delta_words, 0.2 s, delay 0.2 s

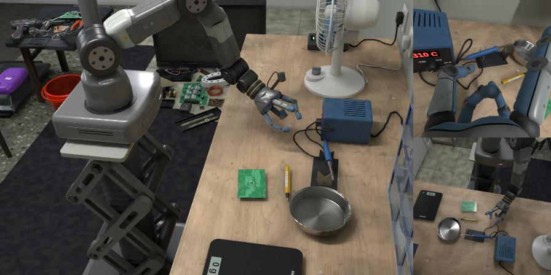R 192 806 1062, 68 47 -56, -73 43 -53, 36, tips 0 -25 123, 101 0 104, 0 25 123, 17 0 79. Camera 902, -4 62 78, 100 7 0

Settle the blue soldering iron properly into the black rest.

R left 3 near 24 tipaway 12 cw 12 tipright 10 open 1i500500500m500500500r500500501
